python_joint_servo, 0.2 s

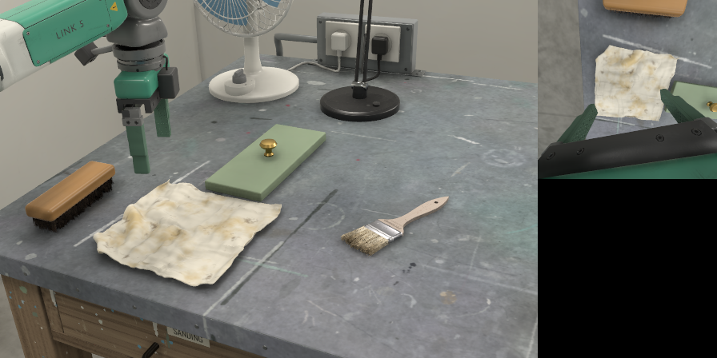R joints 39 78 -87 119 81 -98 59, 395 138 152, 0 0 -100, -35 94 0, 110. Torso joints 232. Base. Camera 959 -566 563, -42 78 -47, 89 45 -5
arm.servo_j([0.679, 1.363, -1.525, 2.075, 1.412, -1.715, 1.026])
arm.gripper.move(0.110)
torso.move(0.232)
base.move(0.000, 0.000, 0.000)

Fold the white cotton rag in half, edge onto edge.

arm.servo_j([0.693, 1.357, -1.534, 2.073, 1.403, -1.710, 1.028])
